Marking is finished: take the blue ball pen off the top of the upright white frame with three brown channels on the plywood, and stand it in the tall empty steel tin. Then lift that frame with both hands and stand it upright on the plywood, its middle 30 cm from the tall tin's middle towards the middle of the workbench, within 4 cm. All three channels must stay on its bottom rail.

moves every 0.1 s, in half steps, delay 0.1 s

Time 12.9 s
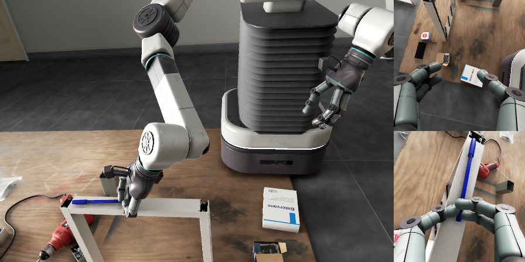C531 R444617363445582515478468592000t500492629i512502627m488510631e463534443 L568584399448585494494504600060t500539645i512462646m488462646e659561469

R498496501
R497488500
R496478501
R496472501
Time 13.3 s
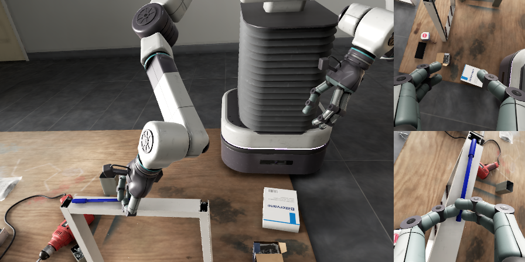C531 R444616363445582515478468592000t500492629i512502628m488510631e462533443 L568584399448585494494504600060t500539645i512462646m488462646e659561469

R494466502
R491464502
R491468502
R491476502
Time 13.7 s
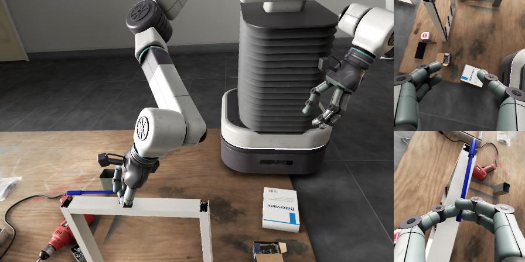C531 R443609363445582515478468592000t500492629i512502628m488510631e458531445 L568584399448585494494504600060t500539645i512462646m488462646e659561469

hold
R497498500
hold
hold
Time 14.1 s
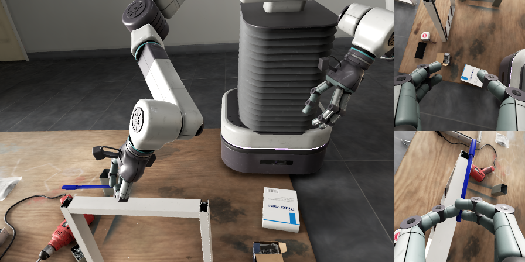C531 R442605363445582515478468592000t500492629i512502628m488510631e456530446 L568584399448585494494504600060t500539645i512462646m488462646e659561469

R500494521494506500500
R501484544487512498500
R498478562480520498500
R494480573473526496500
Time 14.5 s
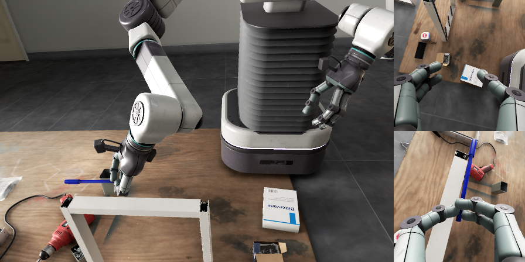C531 R442603367446583514482473594000t500492629i512502628m488510631e452530451 L568584399448585494494504600060t500539645i512462646m488462646e659561469

R485488578469530495500
R477494580465536496500t500508495i500498499m500488493
R473502576464538494500
R471508567464536494500
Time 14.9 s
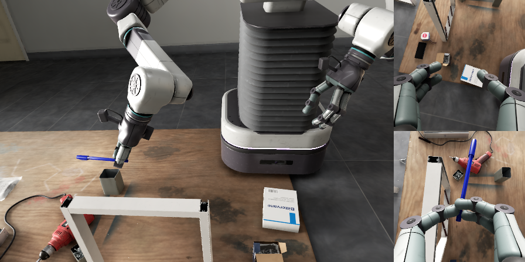C531 R439599384450586505504496600000t500492629i512502628m488510631e438526470 L568584399448585494494504600060t500539645i512462646m488462646e659561469

R465512564464536494500
R464516562464538494500
R463518561462538496500
R463520558462536496500
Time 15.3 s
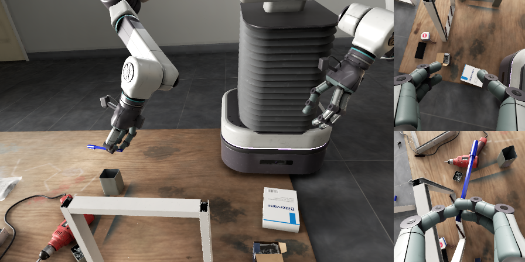C531 R432601398453588494531523592000t500492629i512501628m488510631e430516487 L568584399448585494494504600060t500539645i512462646m488462646e659561469

R463520561462536496500
R466520558464536494500
R463522558464538494500
R463524558462536496500
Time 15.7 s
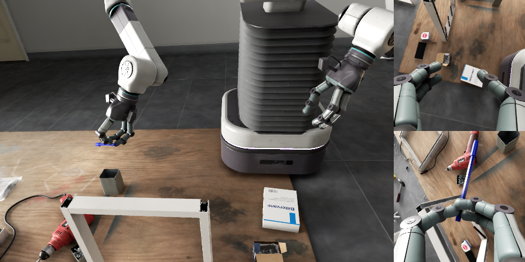C531 R425605410453586482555545571000t500492629i512501628m488510631e424503497 L568584399448585494494504600060t500539645i512462646m488462646e659561469

R464526560462536496500
R464526560461538494500
R463526558461538494500
R463528561462536493500
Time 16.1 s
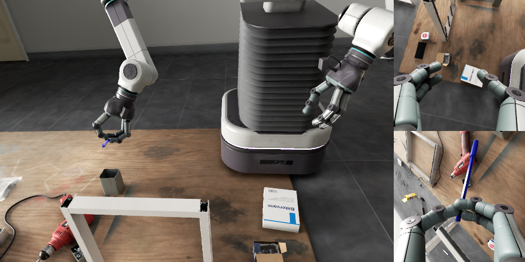C531 R418609421450582473570557543000t500492629i512501628m488510631e422493499 L568584399448585494494504600060t500539645i512462646m488462646e659561469

R460530561461536494500
R461530559462538496500
R463532558462538496500
R463532561462538496500
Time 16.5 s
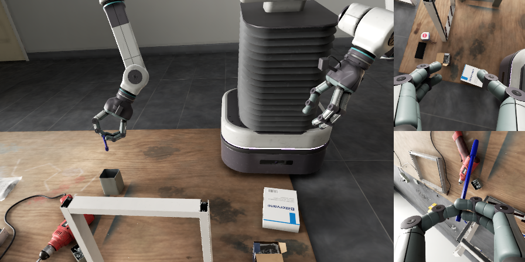C531 R409615435444574464579561501000t500492629i512501628m488510631e422492501 L568584399448585494494504600060t500539645i512462646m488462646e659561469

R463534561461538494500
R461534559461538494500
R461540559462538496500
R461544559461538497500
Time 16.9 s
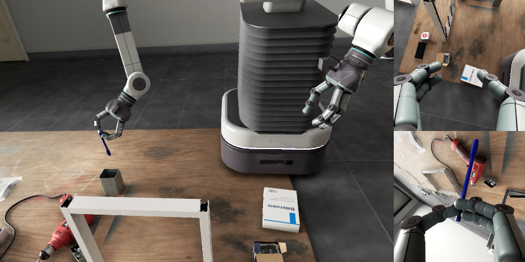C531 R401621448436566461576553462000t500492629i512501628m488510631e424498505 L568584399448585494494504600060t500539645i512462646m488462646e659561469

R466552558462536496500e515542521
R466558555465532496500
R471562546471528496500
R478562539476524497500
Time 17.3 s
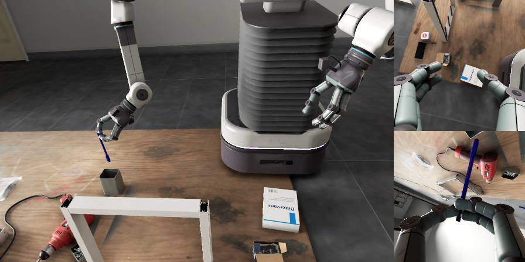C531 R394630460428558462565538434000t500492629i512501628m488510631e429511511 L568584399448585494494504600060t500539645i512462646m488462646e659561469

R484552527485516497500
R490540516490510498500
R494522508
hold
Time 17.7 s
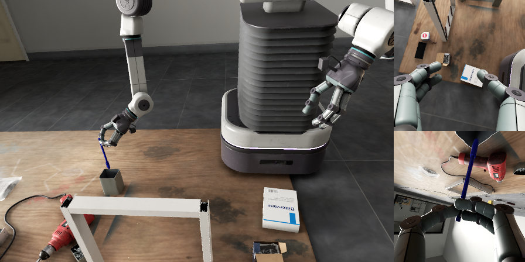C531 R389641468423554465554525419000t500492629i512501628m488510631e435522514 L568584399448585494494504600060t500539645i512462646m488462646e659561469

hold
Rt500508496m500487492
hold
hold
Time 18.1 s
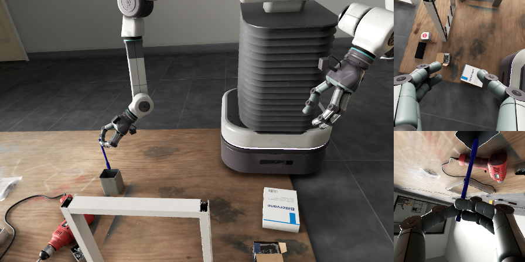C531 R389642468423554465553524419000t500492630i512501628m488510631e436523514 L568584399448585494494504600060t500539645i512462646m488462646e659561469

R499506498
hold
hold
Rt500509494i500497498
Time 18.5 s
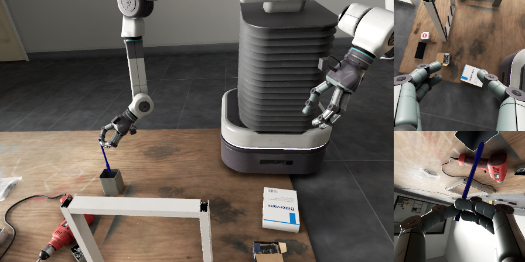C531 R389642468423554465553524419000t500491630i512501628m488509631e436523514 L568584399448585494494504600060t500539645i512462646m488462646e659561469

hold
hold
R493508511
R493512522
R494528524
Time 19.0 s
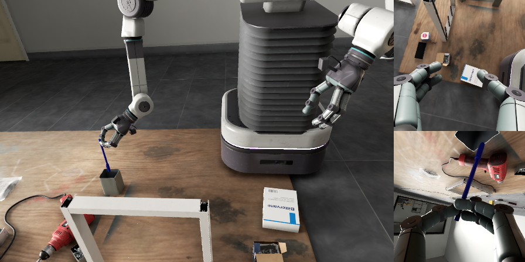C531 R389642469423554465553524419000t500491631i512501628m488509631e436523515 L568584399448585494494504600060t500539645i512462646m488462646e659561469

R494542518
R497560508
R496570498
R498578494
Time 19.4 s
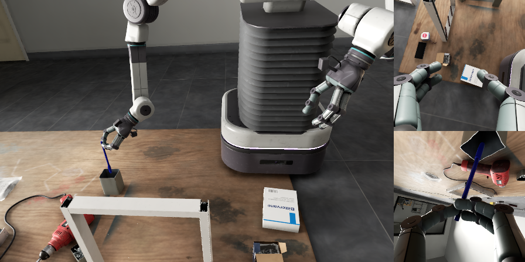C531 R388648472423554465553524419000t500491631i512501628m488509631e441531515 L568584399448585494494504600060t500539645i512462646m488462646e659561469

R498578494
R497570497
R496560498
R494548500
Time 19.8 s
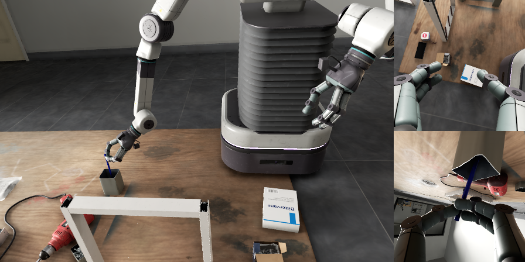C531 R388665471423554465554524419000t500491630i512501628m488509631e455547507 L568584399448585494494504600060t500539645i512462646m488462646e659561469

R496538501
R494526502
hold
hold
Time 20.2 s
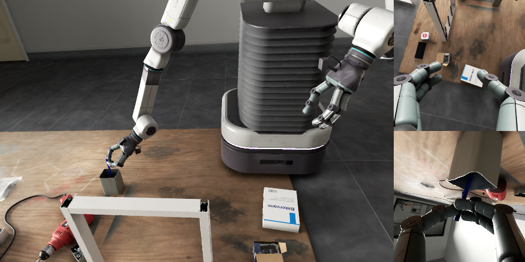C531 R389670470423554465553524419000t500491630i512501628m488509631e464554500 L568584399448585494494504600060t500539645i512462646m488462646e659561469

R493516504
Rt500507495i500498499m500491495
Rt500503499i500499500m500497499
Rt500499500i500501500m500501500
Rt500498500
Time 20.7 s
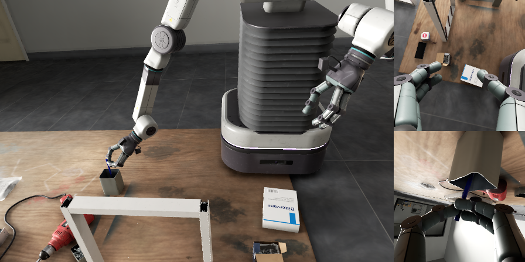C531 R388670470423554465553524419000t500491631i512501628m488509631e464554500 L568584399448585494494504600060t500539645i512462646m488462646e659561469

Rt500497500i500502500m500503500
Rt500495500i500508501m500505500
Rt500494500i500512502m500506500
Rt500495499m500504500
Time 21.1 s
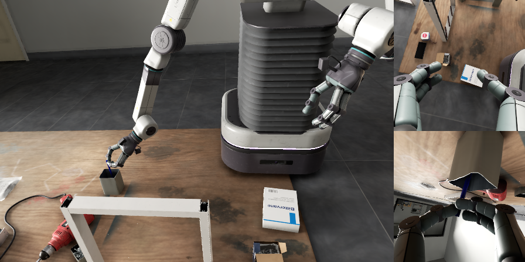C531 R388670470423554465553524419002t500488631i512504628m488512631e464554500 L568584399448585494494504600060t500539645i512462646m488462646e659561469

hold
Rt500499499i500503501
R494514502t500499500i500503501
R498504504t500494500i500508501m500506500
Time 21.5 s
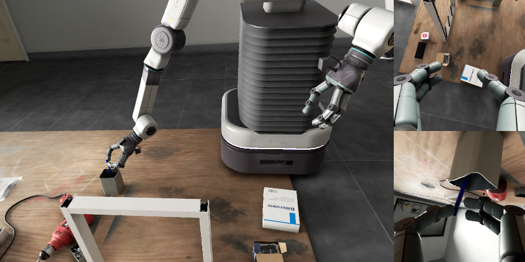C531 R388670470423554465553524419014t500484630i512514630m488515631e464554500 L568584399448585494494504600060t500539645i512462646m488462646e659561469

R501490504t500488500i500513500m500512499
R503474503t500484502i500517501m500516500
R505460503m500513501
R508448503t500492501i500508501e424418549
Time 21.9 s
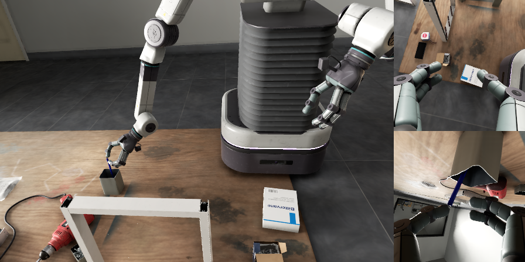C531 R389666471423554466553524419034t500474630i512525631m488525631e456548507 L568584399448585494494504600060t500539645i512462646m488462646e659561469

R511444504t500497500
R511452507
R510464505
R504482502
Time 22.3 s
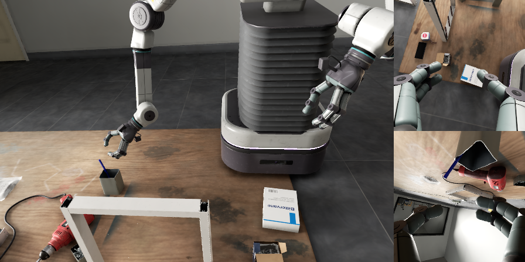C531 R392653472423554466553524419050t500466631i512533632m488532632e444534515 L568584399448585494494504600060t500539645i512462646m488462646e659561469

hold
hold
hold
hold
Rt500495505i500505505m500505505
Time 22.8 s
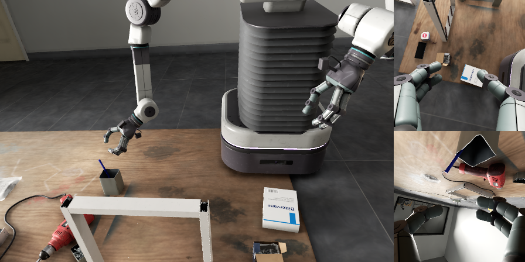C531 R392650472423554466553524419050t500466631i512533632m488533632e442531516 L568584399448585494494504600060t500539645i512462646m488462646e659561469

Rt500484512i500518513m500518513
Rt500471515i500527515m500527515
Rt500468510i500530510m500531510
Rt500475503m500520504
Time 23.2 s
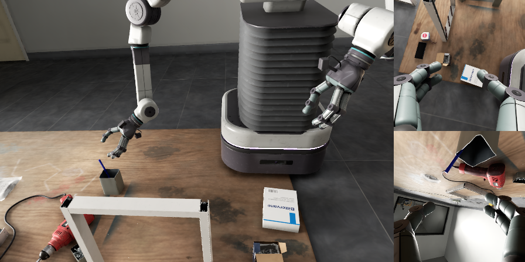C531 R392650472423554465553524419093t500445645i512555646m488555646e442531516 L568584399448585494494504600060t500539645i512462646m488462646e659561469

Rt500486499i500514500m500514500
Ri500507499m500507499
hold
R499504498t500503500i500498500m500498500
R504492486498502494500t500509500i500491500m500492500
